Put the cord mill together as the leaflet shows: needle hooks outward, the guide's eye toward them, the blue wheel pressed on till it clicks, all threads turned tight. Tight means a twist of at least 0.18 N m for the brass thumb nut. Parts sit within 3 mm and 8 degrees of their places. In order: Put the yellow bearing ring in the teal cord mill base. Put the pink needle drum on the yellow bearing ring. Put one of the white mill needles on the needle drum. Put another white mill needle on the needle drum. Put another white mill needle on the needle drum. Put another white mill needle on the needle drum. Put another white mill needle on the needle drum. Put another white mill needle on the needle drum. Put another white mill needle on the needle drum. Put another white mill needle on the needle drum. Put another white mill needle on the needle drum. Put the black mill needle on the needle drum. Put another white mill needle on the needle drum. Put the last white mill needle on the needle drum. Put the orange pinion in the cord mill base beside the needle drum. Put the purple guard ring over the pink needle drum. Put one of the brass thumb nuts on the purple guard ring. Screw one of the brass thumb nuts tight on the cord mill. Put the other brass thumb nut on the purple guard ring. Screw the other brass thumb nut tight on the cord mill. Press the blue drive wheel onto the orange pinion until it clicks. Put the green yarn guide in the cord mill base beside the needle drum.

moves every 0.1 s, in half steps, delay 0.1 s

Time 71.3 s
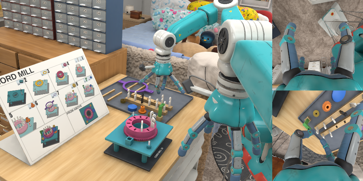C526 R538634527502600499547500588026t500480624i596500609m500519623r404500608e600548548 L549585361501600500490500600126t500573623i573500623m500427623r427500623e559546291

R520534559503512503500
R507528523
R502516506
R500506500
R502500499
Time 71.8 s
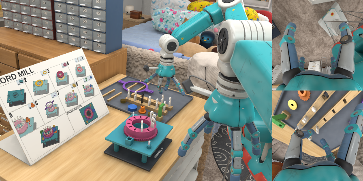C526 R541641538500600500554500584026t500480624i596500609m500519623r404500608e601548548 L549585361501600500490500600126t500573623i573500623m500427623r427500623e559546291

hold
hold
hold
R501510497t500506500m500495500
R501520497498500501500
R502524499t500506500m500495500
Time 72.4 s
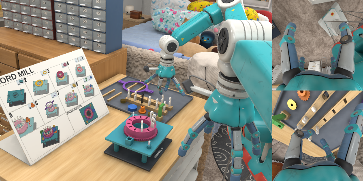C526 R541643537501600500554500584022t500482624i596500609m500518623r404500608e600549549 L549585361500600500490500600126t500573623i573500623m500427623r427500623e559546291

R501520502t500506500m500495500
R500514500t500506500m500495500
Rt500506500m500495500
R502500499t500506500m500494500
R502496499t500504498m500494497
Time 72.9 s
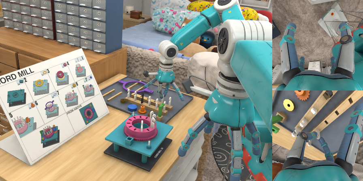C526 R541647538500600499554500584009t500490624i596500609m500513624r404500608e598550549 L549585361500600500490500600126t500573623i573500623m500427623r427500623e559546291

R503484501t500507495i498500502m500488493r503500503
R500468500t500511492i495500504m500482488r505500504
R501454497i493500505r505500504
R500446496t500513493i494500505m500483490r505500504
R496438489i495500504r505500504
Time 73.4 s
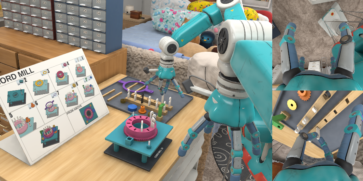C526 R541640537500600500554500584007t500491623i590500613m500511623r409500612e602547548 L549585361501600500490500600126t500573623i573500623m500427623r427500623e559546291

R493434477i494500504r505500504
R483438453r506500504
R473444429500498500500r506500504
R464458405500496500500i495500503r506500504
R460472389500496500500i495500503r506500503
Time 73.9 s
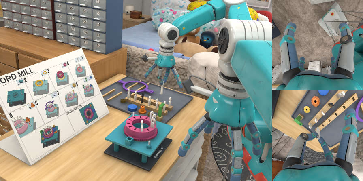C526 R537624525500600500553500585007t500491624i584500618m500511623r416500618e600548548 L549585361500600500490500600126t500573623i573500623m500427623r427500623e559546291

R456480380500496500500
R456480380498496501500
R456480380498496501500i498500501r503500501e379556489
R458480379500496500500r504500502
R458478379500496500500
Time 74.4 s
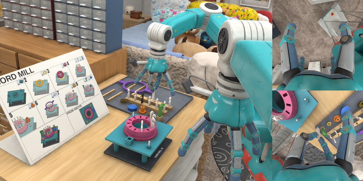C526 R525619492500600500549500587007t500491624i579500621m500511623r422500621e569563546 L549585361500600500490501600126t500573623i573500623m500427623r427500623e559546291

R458478381498496501500
R457478382
R459484383501496502500
R466504399
R475524426500498500500e444518436
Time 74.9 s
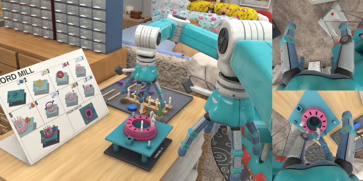C526 R514615460499600500546500589007t500491624i579500621m500511623r425500622e539571525 L549585361500600500490500600126t500573623i573500623m500427623r427500623e559546291

R486530460e475512469
R497526486e492512490
R502516499
hold
R500496500
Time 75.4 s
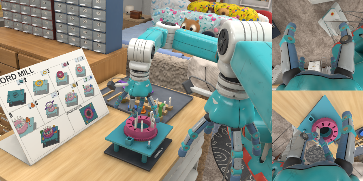C526 R511622453500600500546500589007t500491624i579500621m500511623r425500622e535573521 L549585361501600500490500600126t500573623i573500623m500427623r427500623e559546291

hold
hold
hold
hold
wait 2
R503500501497498503500
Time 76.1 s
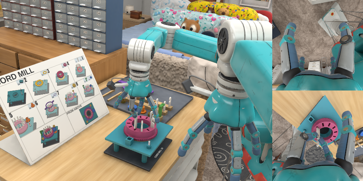C526 R511622453499600500546500589007t500491624i579500621m500511623r425500622e535573521 L549585361501600500490500600126t500573623i573500623m500427623r427500623e559546291

R503504501495498504500
R503506501494500502500
R502510499
R502518499
R502522499
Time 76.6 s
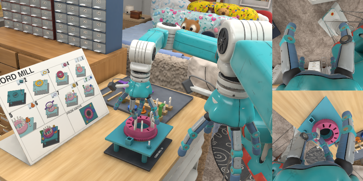C526 R511624453498600497545504589007t500491624i579500621m500511623r425500622e537575523 L549585361501600500490500600126t500573623i573500623m500427623r427500623e559546291

R503520501
R503518501
R501512502
R500502500
hold
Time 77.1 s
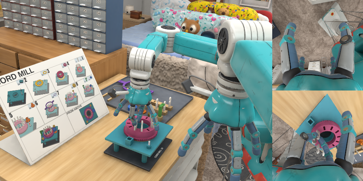C526 R511629453498600496545504589007t500491624i579500621m500511623r425500622e537577523 L549585361500600500490500600126t500573623i573500623m500427623r427500623e559546291

hold
Rt500510495i499500500m500488494
Rt500503498m500496498
Rt500499500i501500500m500501500
Rt500498500i501500500m500502500
Rt500497500m500503500
Rt500496500m500504500
Rt500491500i508500495m500508500r490500495
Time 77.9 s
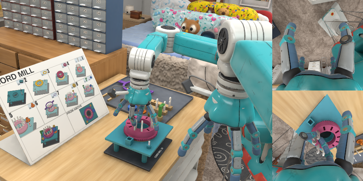C526 R511629453498600497545504589012t500488624i579500621m500514623r425500622e537577523 L549585361501600500490500600126t500573623i573500623m500427623r427500623e559546291

Ri512500492m500506500r488500494
Rt500495499i513500491m500504500r488500493
Ri509500493r490500493
R503494501i508500494
R503480501r494500496
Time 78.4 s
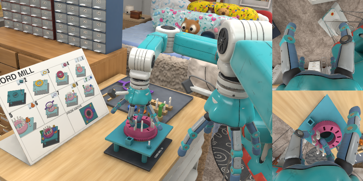C526 R511629453498600497545504589026t500480623i591500612m500520623r413500616e537577523 L549585361501600500490500600126t500573623i573500623m500427623r427500623e559546291

R505466507r494500496
R518460534i501500499r496500497
R534466564500502500500r496500496
R548488593502504499500
R554510608i502500498r497500497
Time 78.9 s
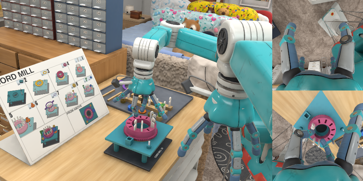C526 R516622463497600497546504589026t500480623i595500610m500520623r408500612e547572534 L549585361501600500490500600126t500573623i573500623m500427623r427500623e559546291

R556520611501504497500r498500498
R558522612r496500496
R558522612502504499500
R556522613502504499500
R556522613502504499500
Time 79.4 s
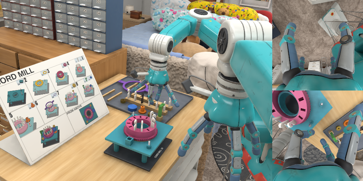C526 R531628493498600498549502587026t500480623i595500610m500520623r408500612e581560550 L549585361501600500490500600126t500573623i573500623m500427623r427500623e559546291

R557520615502504499500
R559520614504504499500
R556522611504504499500e580450479
R549526599
R539528581500502500500
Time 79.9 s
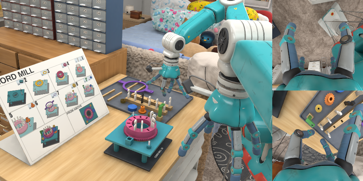C526 R545635524499600500553500585026t500480623i595500610m500520623r408500612e605544546 L549585361501600500490500600126t500573623i573500623m500427623r427500623e559546291

R526528548502502499500
R512524519
R501516504
hold
hold
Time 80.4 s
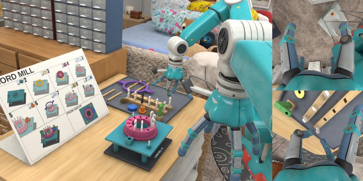C526 R549641533500600500553500585026t500480623i595500610m500520623r408500612e606543546 L549585361501600500490500600126t500573623i573500623m500427623r427500623e559546291

hold
hold
R500510500t500504500i501500499m500495500
R500522500499502498500
R500524500t500504500m500495500
R500520500t500504500m500494500
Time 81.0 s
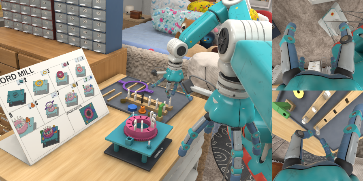C526 R549645533501600500554500584020t500483623i594500610m500516623r408500612e603545547 L549585361500600500490500600126t500573623i573500623m500427623r427500623e559546291

R500512500t500504500i502500498m500495500
R500504500t500504500m500494500
Rt500504500m500494499
R502496499t500505500m500494499
R502482499t500503498i502500498m500495497
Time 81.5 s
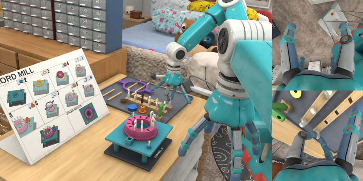C526 R549647532501600500554500584009t500488623i594500611m500511624r408500612e602546547 L549585361500600500490500600126t500573623i573500623m500427623r427500623e559546291

R500464500t500507496i500500499m500489493r498500498
R500450500t500510493i497500502m500483489r501500501
R500442496i495500504r503500503
R493432483498502501500t500511494i495500504r504500503
R483428468498506501500i497500502r504500503
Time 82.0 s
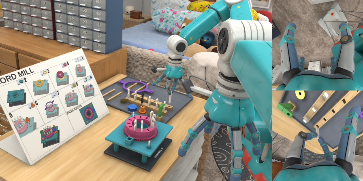C526 R549636532501600500554500584007t500489622i588500615m500509623r410500614e608541544 L549585361500600500490500600126t500573623i573500623m500427623r427500623e559546291

R466436443500510500500i498500501r504500503e489512509
R451450416500514500500e455532522
R440464395498516501500i497500502e417552529
R434474384498518501500i495500503
R432478381501520502500
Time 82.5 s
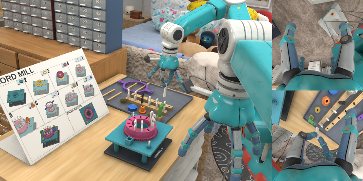C526 R537622511500600500563500577007t500489623i585500618m500509623r415500617e592551549 L549585361500600500490500600126t500573623i573500623m500427623r427500623e559546291

R432478381500522500500
R432476379500520500500
R432478379501520502500e349556442
R434478380499520503500e362538420
R438480383498518501500i498500501m500484491e378530411
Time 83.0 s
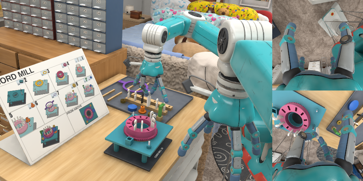C526 R518617478499600501577500564007t500489622i581500620m500509623r415500618e552570538 L549585361500600500490501600126t500573623i573500623m500427623r427500623e559546291

R444498398500516500500e405522415
R454518417501514502500e432518428
R475528450e464520459
R493530483
R500516500
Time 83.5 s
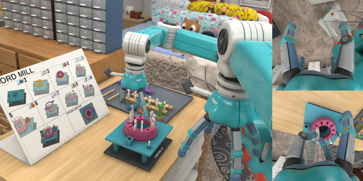C526 R507620456499600501584500555007t500489622i579500621m500510623r415500618e536575522 L549586361501600500490500600126t500573623i573500623m500427623r427500623e559546291

R503504501
R502500499
hold
hold
hold
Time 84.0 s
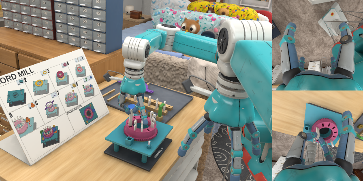C526 R507622457499600501584501555007t500490622i579500621m500510623r415500618e536576522 L549585361500600500490500600126t500573623i573500623m500427623r427500623e559546291

hold
R503504501498502501500
R503512501
R503518501
R503522501501500502500
R503524501
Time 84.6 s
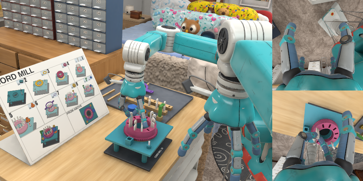C526 R507626457498600500584502554007t500490622i579500621m500510623r415500618e537578523 L549585361501600500490500600126t500573623i573500623m500427623r427500623e559546291

R502524499
R502514499
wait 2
Rt500505497m500491495
Rt500501500m500499500
Rt500498500m500502500
Rt500497500m500503500
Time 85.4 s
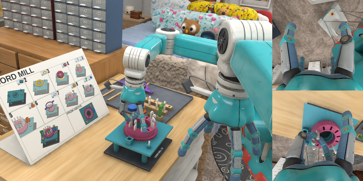C526 R507629457498600500584502554009t500489623i579500621m500511624r415500618e537580523 L549585361501600500490500600126t500573623i573500623m500427623r427500623e559546291

Rt500496499m500504499
Rt500495500i505500497m500506500r497500498
Rt500497501i510500494m500505500r495500496
Rt500498501i513500491m500503500
R502486499i512500491r491500493
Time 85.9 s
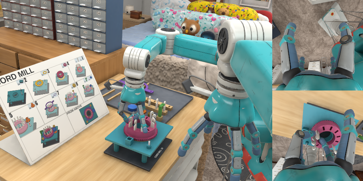C526 R507630457498600500584502554020t500483623i587500616m500517623r413500616e537580523 L549585361501600500490500600126t500573623i573500623m500427623r427500623e559546291

R503470501r491500493
R509452511500498500500i506500495r492500494
R519438531502494499500r495500496
R535454561503490501500
R553490589505484502500
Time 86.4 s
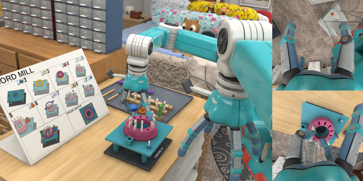C526 R511619464497600501582502557021t500483623i595500609m500517623r405500609e542573529 L549585361501600500490500600126t500573623i573500623m500427623r427500623e559546291

R563520608506480504500r499500499
R565532612506478504500
R565536612506478504500
R565536614508478503500
R566534616508478503500
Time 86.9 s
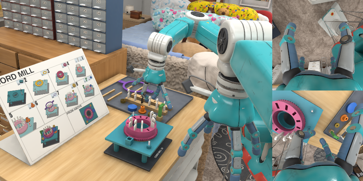C526 R527627494493600506569501573021t500483623i596500609m500517623r405500610e574564549 L549585361501600500490500600126t500573623i573500623m500427623r427500623e559546291

R566534616506478504500
R562536606504480505500
R553536595505482507500e585436476
R538536569504488505500
R521532535503494501500
